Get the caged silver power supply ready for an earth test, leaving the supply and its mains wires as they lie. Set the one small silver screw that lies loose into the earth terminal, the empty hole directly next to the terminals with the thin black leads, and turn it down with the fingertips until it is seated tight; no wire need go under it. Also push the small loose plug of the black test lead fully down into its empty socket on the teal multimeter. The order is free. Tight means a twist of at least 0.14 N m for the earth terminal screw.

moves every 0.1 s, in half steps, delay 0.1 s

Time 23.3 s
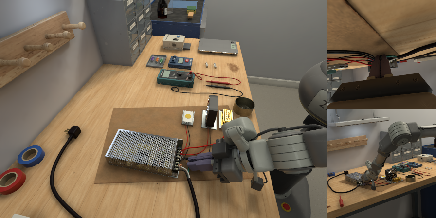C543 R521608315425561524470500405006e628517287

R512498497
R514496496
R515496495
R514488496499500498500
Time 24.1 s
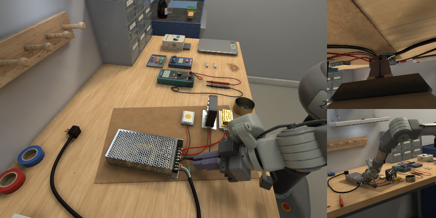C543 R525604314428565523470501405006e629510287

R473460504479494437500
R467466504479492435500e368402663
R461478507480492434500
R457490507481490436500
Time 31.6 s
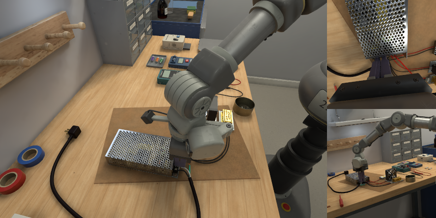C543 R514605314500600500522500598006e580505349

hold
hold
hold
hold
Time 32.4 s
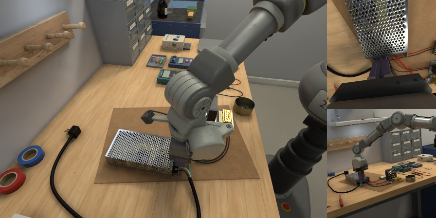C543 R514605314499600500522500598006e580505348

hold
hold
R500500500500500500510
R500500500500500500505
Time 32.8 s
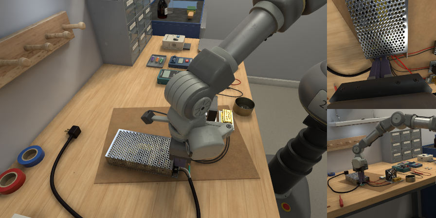C543 R514605314500600500522500598006e580505348

hold
hold
hold
hold
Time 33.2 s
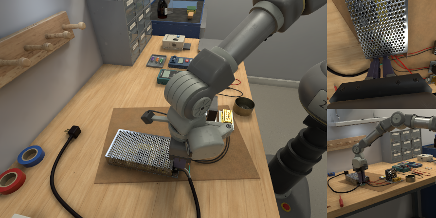C543 R514605314500600500522500598011e580505348

hold
hold
R500482500500500500489
R501468502500502500500
R500458500500520500500
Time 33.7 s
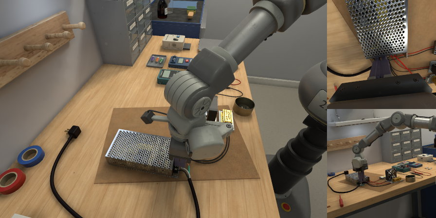C543 R514604314499600500522500598000e580505348

R500468500500542500500
R499478498500562500500
R499490498500574500500
R497494499500580500500
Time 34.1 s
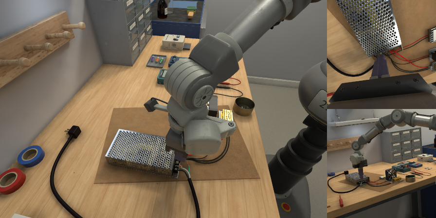C543 R514599314500600500546500589000e581501348

R497496499500580500500
R497494497500580500500
R497494499500580500500
R499494498500582500500
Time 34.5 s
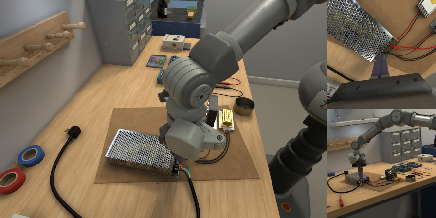C543 R513598314500600500582500557000e582501345

R499496498500580500500
R499496498500578500500
R499496498501572502500
R499496498501560502500
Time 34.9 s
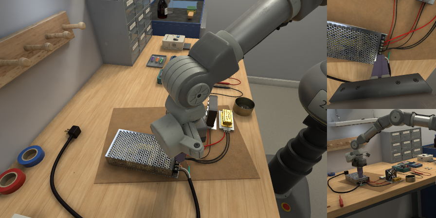C543 R513597314501600500599499512000e582501343

R499496498501546502500
R500498500500526500500
R500500500500512500500
hold
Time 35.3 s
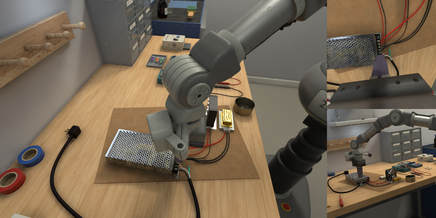C543 R513597313500600500599500486000e583500341

hold
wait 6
R503508505499500498500
R505518511500500496500
R508524516502500495500
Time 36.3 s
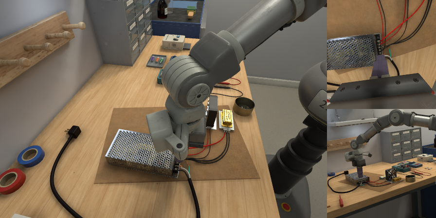C543 R513597314500600500599500486000e583500341

R508522516504500494500
R509518514504500494500
R507516510504500494500
R504512509502500495500
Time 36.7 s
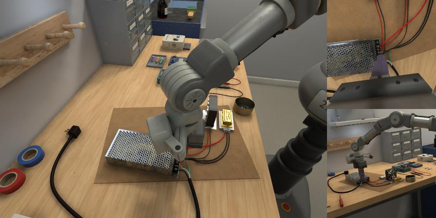C543 R514601316504600502599496486000e582504341

R503510507501500493500
R503508505501500493500
R502506504502500495500
R501508502503500497500
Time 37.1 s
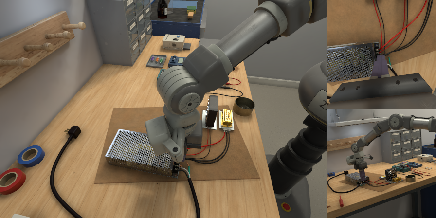C543 R515603317508600503599493485000e581507342

R503512501501508497500
R505512496500542500500
R507506490500582500500
R507506486500612500500
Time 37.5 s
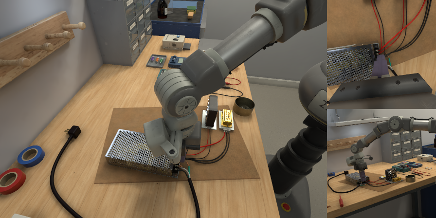C543 R515604317510599503597491479000e581510341

R506506484500624500500
R503506483500626500500
R501506482500626500500
R496506482499626498500
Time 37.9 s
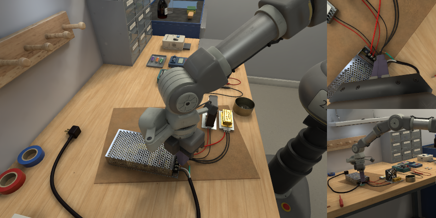C543 R516605315509600496562491422000e582507340

R492506484501626497500
R491506486501626497500
R488504488502620499500
R492498493500584500500
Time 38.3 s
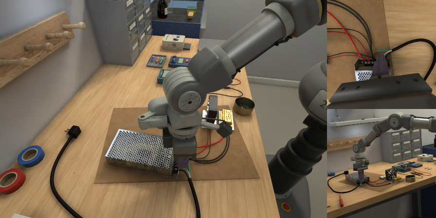C543 R515605312504599490491491401000e583505337

R497492497500538500500
R503492503500472500500
R508494507500420500500
R510498513500388500500
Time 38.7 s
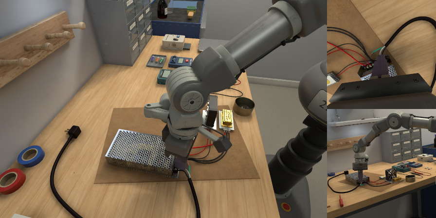C543 R514604311501599489461491408000e585503335

R509498515500376500500
R508498516500376500500
R506498517500376500500
R501500517500376500500
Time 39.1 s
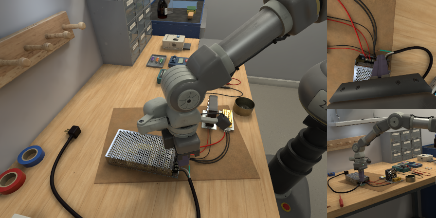C543 R516603314507599493530491405000e583505339

R497500517500376500500
R494498516500376500500
R493500514500382500500
R495506509500418500500
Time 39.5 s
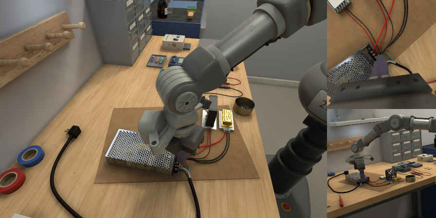C543 R515603316510599500587491451000e581508341

R498514505500464500500
R503512497500530500500
R507506490500580500500
R507506486500614500500
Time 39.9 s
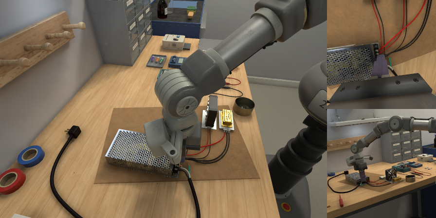C543 R515604317509600503598492480000e581510342

R506506484500626500500
R503506483500628500500
R501506482500628500500
R497504484499628498500
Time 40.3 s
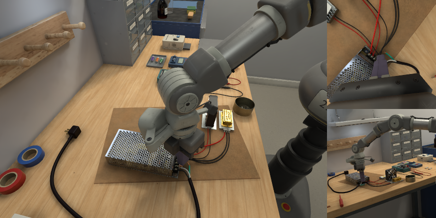C543 R516605315509600496562491422000e582507341

R495504485499628498500
R491504486499628498500
R490504487502620499500e515494466
R492498493502586499500e513494472
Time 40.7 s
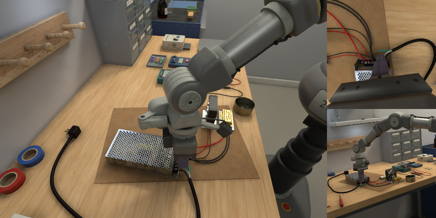C543 R515605312504599490492490401000e583504338

R497492497502538499500
R503490503500472500500
R510492507500420500500
R510496513500388500500
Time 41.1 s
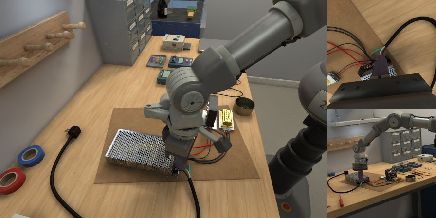C543 R514604311501599490462491408000e585503335

R511500515499378498500
R508500516500376500500
R503500516500376500500
R501500517500376500500
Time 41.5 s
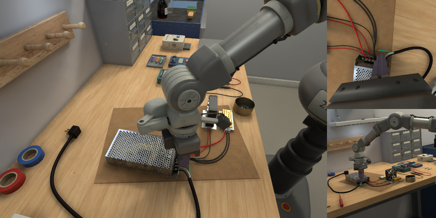C543 R516604313507599493530491405000e583505339

R497500517500376500500
R495498518500376500500
R492498515500382500500
R495498509500418500500
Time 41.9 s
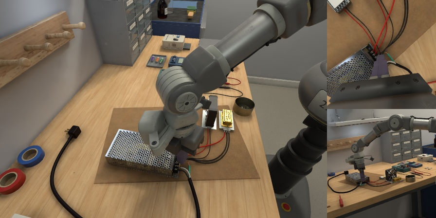C543 R515604316510600500587491451000e581508341

R498500505500458500500
hold
hold
R500500500
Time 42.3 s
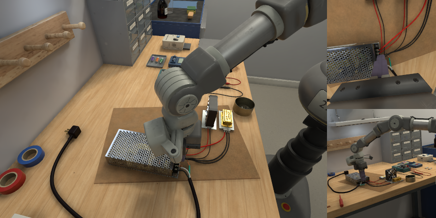C543 R515603318509600504599492486000e581509342

hold
R500506500
R502512499499508498500
R504512494499542498500
R507506490500584500500
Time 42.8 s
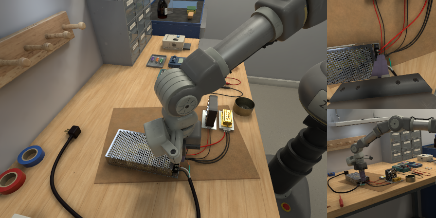C543 R515604318509599504598491485000e581510342

R507506486500614500500
R506506484500624500500
R503506483500626500500
R499506483502626499500
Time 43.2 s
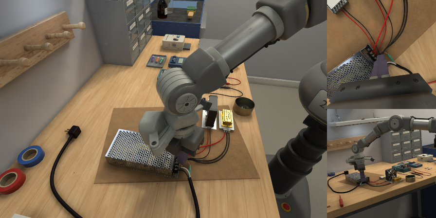C543 R516605316510599497575491434000e581508341

R496506482502626499500
R492506484501626497500
R491506485500626500500
R488504488500618500500
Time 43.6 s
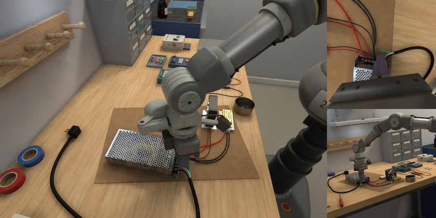C543 R515605313506599491509491401000e583505339

R492498493500584500500
R497492497501536497500
R503492503499472498500
R508494507500420500500
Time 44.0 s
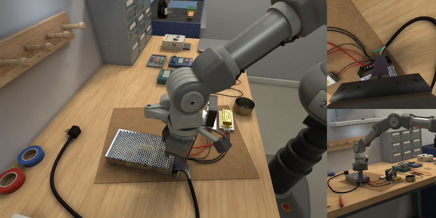C543 R514604311501599489457491410000e584503335

R510496513500388500500
R509498515500378500500
R508498516500376500500
R506500517500376500500
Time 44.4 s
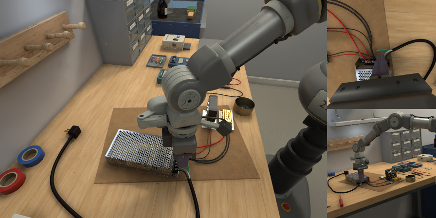C543 R515603313506599492511491401000e583505339

R501500517500376500500
R497500517500376500500
R494498516498376501500
R493500514499382498500
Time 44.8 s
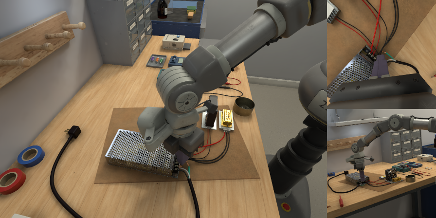C543 R516603316510599499576491435000e581508341

R493506510499418498500
R497514503500464500500
R503512497500530500500
R509506491500580500500
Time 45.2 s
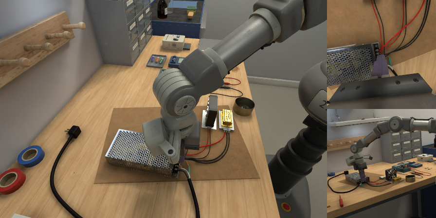C543 R514604318510599504598491483000e581511342

R509506487500614500500
R508506483500626500500e508482485
R505506482500628500500
R502506481499628498500
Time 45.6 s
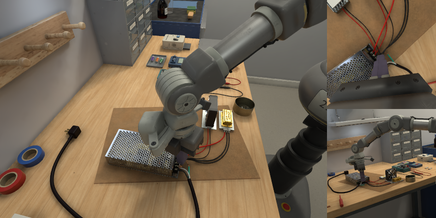C543 R516605316510599498575491435000e581508342

R498506481501626497500
R494506483501626497500
R492506484502626499500
R489504485500620500500
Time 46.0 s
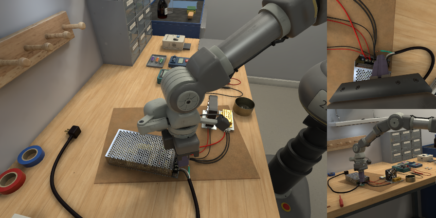C543 R515605313506599491510491401000e583505338

R491498491500586500500
R496492495499538498500
R503492501499474498500
R509494505500422500500
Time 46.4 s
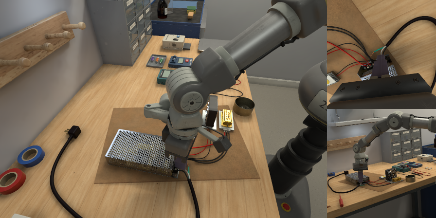C543 R514604311501599490457491410000e584503335

R511496510500388500500
R509498515500378500500
R508498516500376500500
R504500518500376500500
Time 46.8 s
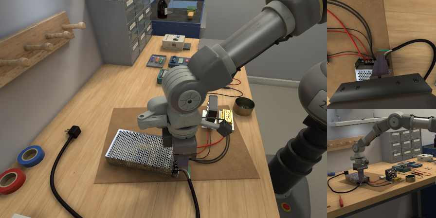C543 R515604313506599492511491401000e583505338

R501500517498376501500
R497500517499376498500
R494498516499376498500
R493500514500382500500
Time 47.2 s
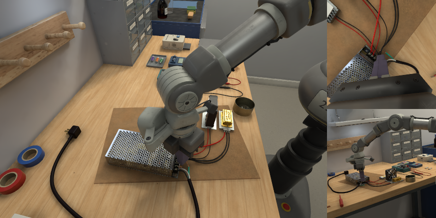C543 R516604316510599498575491435000e581507341

R495508509498418501500
R498512505500464500500
R504512498500530500500
R507506490500580500500
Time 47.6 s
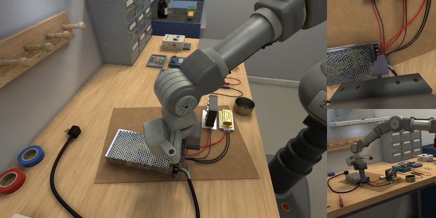C543 R515604318510599504598491483000e581510342

R508506485500614500500
R506504484500626500500
R503504483500628500500
R501504482500628500500
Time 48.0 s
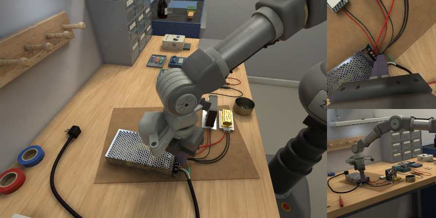C543 R516605316510599498575491435000e581508341

R496504482500626500500
R494504483501626497500
R491504485499628498500
R490504487499620498500
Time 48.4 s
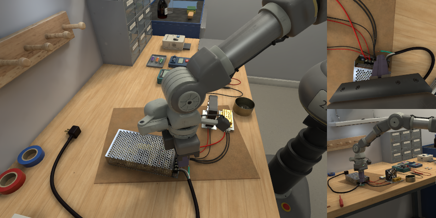C543 R515605313506599491510491401000e583505339

R491498491500586500500
R496492495502538499500
R503492501502474499500
R508492507500422500500
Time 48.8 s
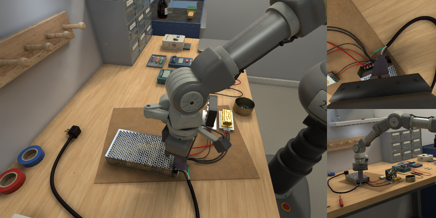C543 R514604311501599489457491410000e584503336

R510496513500388500500
R509498515500378500500
R507500515500376500500
R506500517500376500500
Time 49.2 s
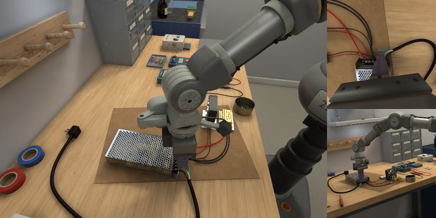C543 R515603313506599492511491401000e583505339

R501500517497374499500
R498500519499374498500
R494498516499376498500
R493500514500384500500
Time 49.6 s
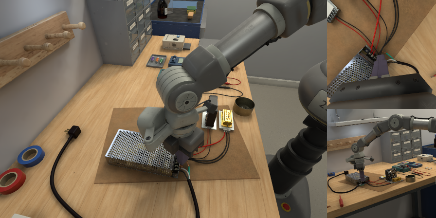C543 R516603316510599498576491436000e581508342

R493500510498418501500
hold
R499500503500488500500
hold
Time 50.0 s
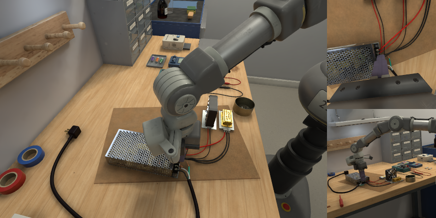C543 R514604318510599504598491484000e581510343

R502498499
R502500499
R502506499
R502512499500508500500
